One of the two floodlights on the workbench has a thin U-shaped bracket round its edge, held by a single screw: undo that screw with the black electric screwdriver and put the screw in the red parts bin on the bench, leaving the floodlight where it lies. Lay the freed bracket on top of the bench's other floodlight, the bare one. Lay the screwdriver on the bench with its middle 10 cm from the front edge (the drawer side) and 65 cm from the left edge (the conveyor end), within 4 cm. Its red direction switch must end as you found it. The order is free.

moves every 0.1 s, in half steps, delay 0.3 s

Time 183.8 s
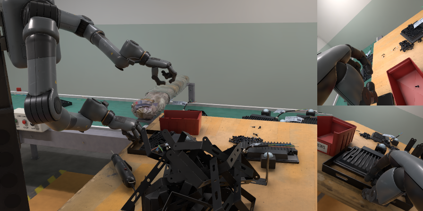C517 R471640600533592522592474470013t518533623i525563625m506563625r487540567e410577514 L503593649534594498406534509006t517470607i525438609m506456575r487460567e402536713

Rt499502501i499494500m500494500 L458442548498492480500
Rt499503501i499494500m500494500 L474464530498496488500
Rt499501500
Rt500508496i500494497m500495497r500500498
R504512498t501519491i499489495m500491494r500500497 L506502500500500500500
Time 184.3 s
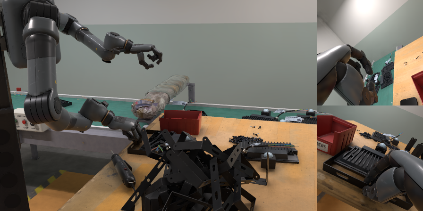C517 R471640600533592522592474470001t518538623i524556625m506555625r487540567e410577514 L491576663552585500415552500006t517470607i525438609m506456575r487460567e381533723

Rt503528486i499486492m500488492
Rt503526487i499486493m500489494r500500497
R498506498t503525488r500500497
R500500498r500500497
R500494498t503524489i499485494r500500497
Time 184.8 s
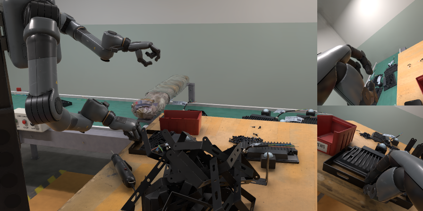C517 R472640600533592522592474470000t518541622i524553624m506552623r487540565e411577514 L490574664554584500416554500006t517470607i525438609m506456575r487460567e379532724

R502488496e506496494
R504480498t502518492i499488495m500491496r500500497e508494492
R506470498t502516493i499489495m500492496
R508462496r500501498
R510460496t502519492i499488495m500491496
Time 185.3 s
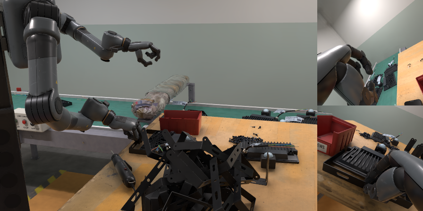C517 R472639600533592522592474470000t518541622i524553625m506553623r487540560e411577514 L490574664554584500416554500006t517470607i525438609m506456575r487460567e379532724

R510462498t503522490i499486494m500490495r500501499
R504476498t503524488i499485493m500489494r500501499
Rr500501499
R500498500r500501499
Rm500489494r500501499
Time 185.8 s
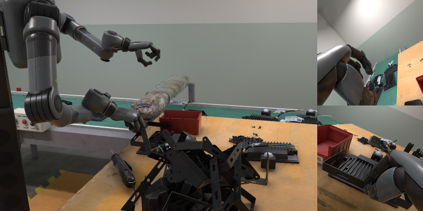C517 R474630599533592522592474470000t518541622i524553624m506552624r487541558e412575511 L490574664554584500416554500006t517470607i525438609m506456575r487460567e379532724

R504494500
R522464492e514490490
R542430486e522484482
R556422484500504498500e526486488
R566432484498506496500e530494498
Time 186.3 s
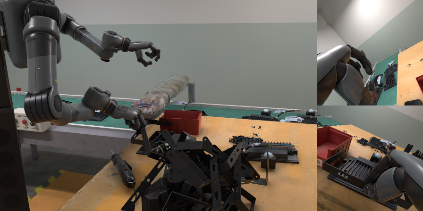C517 R474628599533592522592474470000t518541622i524553624m506552624r486543556e412575511 L490574664554584500416554500006t517470607i525438609m506456575r487460567e379532724

R578446484496510494500e536500508
R588454484496512494500e540504516
R592460484496514492500e542504522 L500500500
R592462484496514492500e544504524
R590462482496514492500e546504526
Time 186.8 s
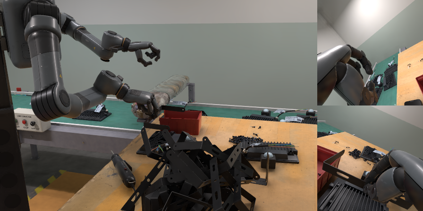C517 R490611595536591519590472466000t518541622i524553624m506552624r486543556e419572509 L490574664554584500416554500006t517470607i525438609m506456575r487460567e379532724

R590462484498516494500e548502528
R590466484498516494500e550500532
R590468484498516494500e550498534
R590470484498518496500e550496536
R590472482498518498500e552492540
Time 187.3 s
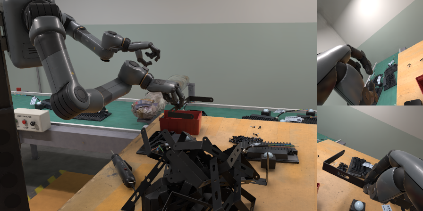C517 R516601590543589511583466455000t518541622i524553624m506552624r486543556e432573516 L490574664554584500416554500006t517470607i525438609m506456575r487460567e379532724

R588476482498518498500e552490542
R586478484498520498500e552488544
R586478484500522500500e554484550
R586480482500522502500e552478552
R586482482500520502500e554474554
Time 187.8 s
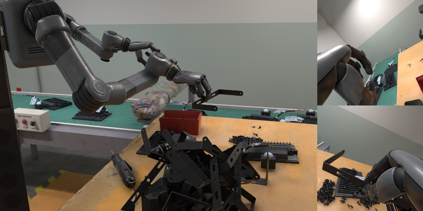C517 R540593585547588502573463443000t518541622i524553624m506552624r486543556e445571527 L490574664554584500416554500006t517470607i525438609m506456575r487460567e379532724

R584482484500520500500e554468556
R584480482500522500500
R586480482500522500500
R588482484500522500500
R580484486500520500500
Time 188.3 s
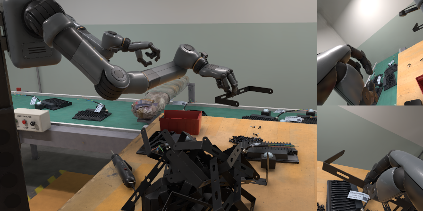C517 R564588581544589493561464430000t518541622i524553624m506552624r486543556e460565541 L490575664554584500416554500006t517470607i525438609m506456575r487460567e379532724

R548488490500512500500
hold
R500498498
hold
hold
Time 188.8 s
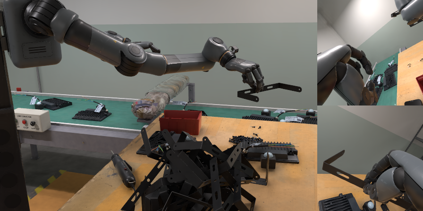C517 R585584577541590486548465419000t518541622i524553624m506552624r486543556e473551561 L490575664554584500416554500006t517470607i525438609m506456575r487460567e379532724

R500502500 L500502502
R500508500e500508498 L500508502e502504500
R498518500t504523490i499484493e502520498 L498520500e502516500
R498532500e500532498 L498532498e502532500
R500546500e500540502 L500544500e500542498
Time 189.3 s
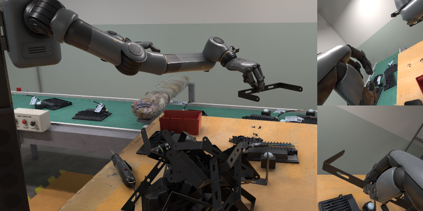C517 R585584576541590486548465420000t518541622i524553624m506552624r486543556e473551561 L490575664554584500416554500006t517470607i525438609m506456575r487460567e379532724

R500550500e500542504 L502550500e500546498
R500544502e500540502 L500546500e500544498
R500538500e500538500 L498538500e500540500
R500536498e500540500 L498536500e500538500
R498538498e500540500 L500538500e502540500
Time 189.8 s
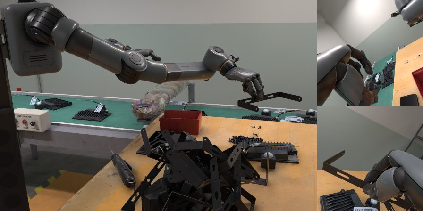C517 R585594576541590486548465420000t519541623i524553625m506552624r486543556e472559561 L490584664554584500416554500006t517470607i525438609m506456575r487460567e379541724

R498538500e500540500 L500540500e502540500
R500536500e500538500 L500538500e502538500
R500536500e502538500 L500536500e500538500
R500536500e502538500 L500536500e500540500
R500536500e500540500 L498538500e500540500
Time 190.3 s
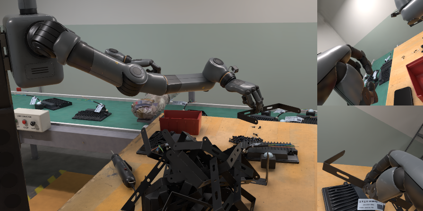C517 R584605576541590486548465420000t519541623i524553625m506552624r486543556e472570561 L490595664554584500416554500006t517470607i525438609m506456575r487460567e379552724

R500534500e500540498 L498534500e502536502
R498526500e502536496 L500524500e502530502
Re502518498 L500512500e502516502
hold
hold
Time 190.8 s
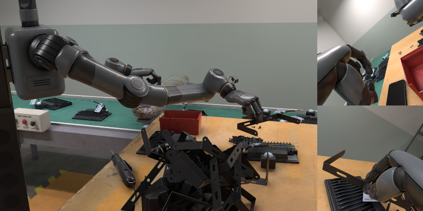C517 R585614576541590486548465420000t519541623i524553625m506552624r486543556e473581561 L490605664554584500416554500006t517470607i525438609m506456575r487460567e379562724

hold
Rt502524488i499484492
R500504500
R492516496500496500500
R484530492502492502500
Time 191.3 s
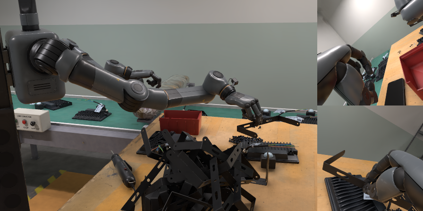C517 R584616576541590486548465420000t519541623i524553625m506552624r486543556e473583560 L490607664554584500416554500006t517470607i525438609m506456575r487460567e379564724

R484538490502492502500
R488542492502494502500
R492544494
R496540500500498500500
R498532500
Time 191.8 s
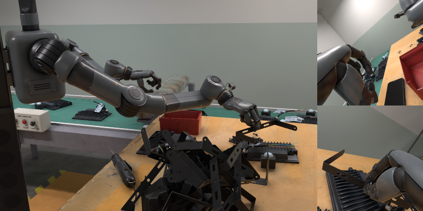C517 R582621576541590488551466421000t518541622i524553624m506552624r486543556e470587556 L490607664554584500416554500006t517470607i525438609m506456575r487460567e379564724

R500520500
R500514500
R500512502
R500508500
hold
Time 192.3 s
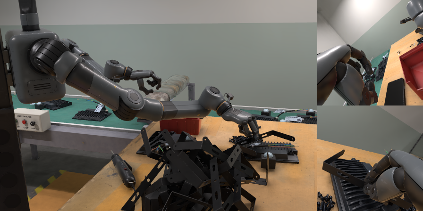C517 R581632575541591489553467422000t518541622i524553624m506552624r486543556e468590556 L490607664554584500416554500006t517470607i525438609m506456575r487460567e379564724

hold
R498502500
R498506500
hold
hold
hold
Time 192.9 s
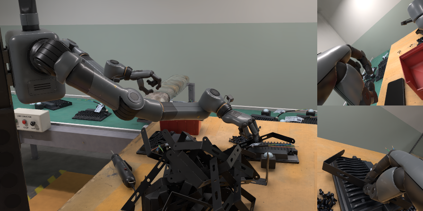C517 R581634575541591489553467422000t518541622i524553624m506552624r486543556e468590557 L490607664554584500416554500006t517470607i525438609m506456575r487460567e379564724

Rt501512495i499491496m500494497
Rt501500500i500499500m500499500
Rt500499500i500501500m500501500
R500504498t500499500i500501500m500502500
Rt500498500i500501500m500502500
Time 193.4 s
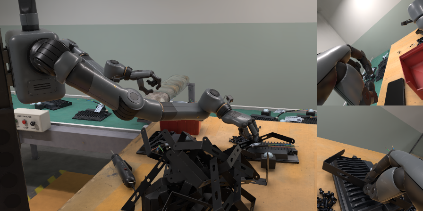C517 R581634575541591489553467422000t518541622i524554624m506552624r486543556e468590557 L490607664554584500416554500006t517470607i525438609m506456575r487460567e379564724

Rt500497500i500502499m500502499
Rt499489501i501511500m500510500r500499504
Rt498484501i501513500m500510500r500499505
Rt498482502i501508500r500499505
Rt497482502i500502500r500499506
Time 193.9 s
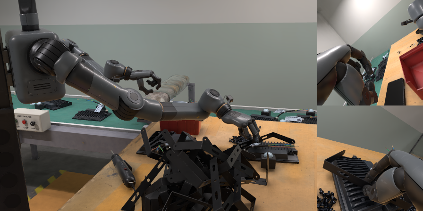C517 R581634575541591489553467422000t519540622i524557624m506556624r486543556e468590557 L490607664554584500416554500006t517470607i525438609m506456575r487460567e379564724

Rt497483502i500499500r500499505
Rt497484502i500499500m500501500r500499504
Rt497484502
Rr500500501 L502500500
Rt497485502r500500501
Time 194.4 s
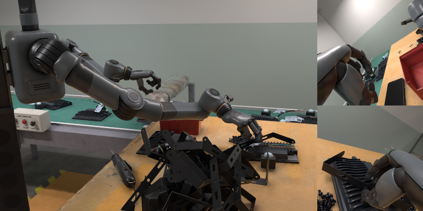C517 R581633574541590489553466422020t518530622i525567625m506565624r487541565e468590557 L490607664554584500416554500006t517470607i525438609m506456575r487460567e379564724

hold
Rt497485503
R500510500 L502498500
R500500500e500488500 L502488500e502488500
R498488502t497486502e500474500 L502474500e502472500
R498470502e500462500 L502462500e500460500
R498454500t499499500e500458498 L500452500e500456500
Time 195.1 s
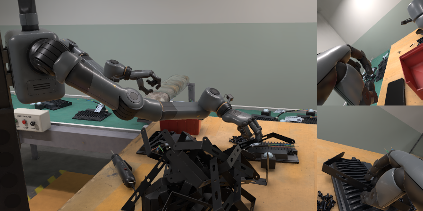C517 R581632574541590489553466422023t517526623i525567625m506566624r487540567e468590557 L490607664554584500416554500006t517470607i525438609m506456575r487460567e379564724

R500444498t502511499e500456498 L498446500e500452500
R500450498t502513498e500456498 L498450500e500454500
R500456500t502511498e500456500 L500456500e500458500
R500460500t501505499e500458502 L502460500e502458500
R500458500e500458500 L500458500e502458500
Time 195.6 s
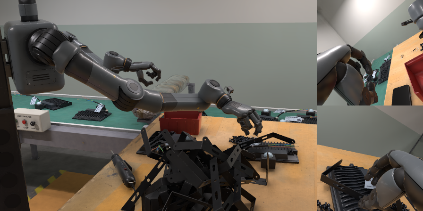C517 R581623575541591489553467422033t515517625i525567625m506566624r487540567e469580557 L490596664554584500416554500006t517470607i525438609m506456575r487460567e379554724

R500460500e500458500 L498458500e500460500
R500458500e500458500 L498460500e500460500
R498460500e500460500 L500462500e502460500
R500460500e500460500 L502460500e502460500
R500462500e500460502 L500462500e502462500
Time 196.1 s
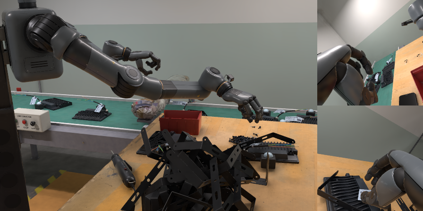C517 R581611575541591489553467422023t517527623i525567625m506566624r487540567e469568557 L490584664554584500416554500006t517470607i525438609m506456575r487460567e379542724

R500470500e500460504 L500470500e500466498
R498484500e500472504 L498484500e500478498
hold
L500500500
hold
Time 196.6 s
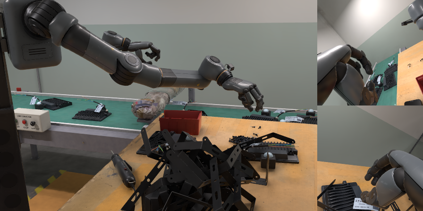C517 R581601575541591489553467422023t517527623i525567625m506566624r487540567e469557557 L490574664554584500416554500006t517470607i525438609m506456575r487460567e379531724

hold
hold
Rt500498500i500503500m500501500
Rt499484502i502520500m500511501r500500506
Rt500465500i504542494m500533499r500510528
Rt500446487i505549488m500548492r497548547
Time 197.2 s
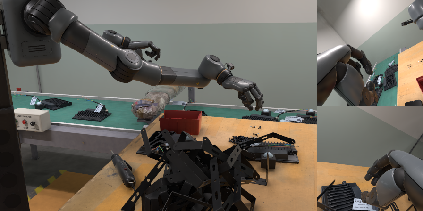C517 R581601575541591489553467422023t517527623i525567625m506566624r487540567e468556557 L490573664554584500416554500006t517470607i525438609m506456575r487460567e379530724

Rt501453482i504540484m500549484r494575535
Rt501470483r494574510
Rt501487490i501512491
Rt500495496i501506496m500508495
Rr499511494
